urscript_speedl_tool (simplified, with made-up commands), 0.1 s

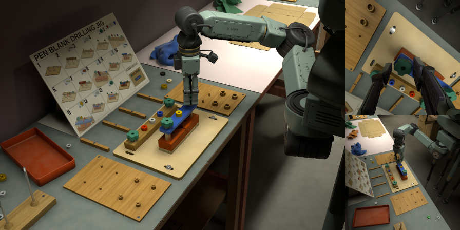R 34 688 1134, 0 100 0, 8 0 -100, 45. Base. Camera 1668, -2 56 83, 100 3 0

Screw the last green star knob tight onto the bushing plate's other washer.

speedl(in_tool([0.000, 0.000, 0.000, 0.00, 0.00, 0.00]), a=5)
rq_move(244)
set_base([0.000, 0.000, 0.00])
